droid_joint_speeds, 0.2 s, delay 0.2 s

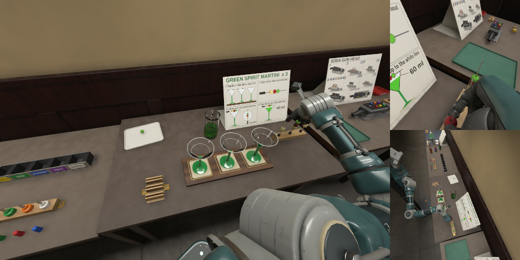R joints 125 129 -108 100 38 -74 87, 230 -735 970, 41 -11 -91, -27 -96 0, 2, tips 15 34 123, 17 57 125, 7 45 63, -10 43 56, -22 41 51. Torso joints 696. Base. Head -38 46. Camera 113 -56 1419, 55 -42 -72, -61 -79 0

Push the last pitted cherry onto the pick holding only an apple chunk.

[0.02, 0.03, -0.19, -0.06, -0.09, 0.17, 0.10, 1.00, 0.000, 0.000, 0.000, 0.000, 0.000, 0.000, 0.000, 0.000, 0.000, 0.000, 0.000, 0.000, 0.000, 0.000, 0.000, 0.000, 0.000, 0.000, 0.00, 0.00, 0.00]
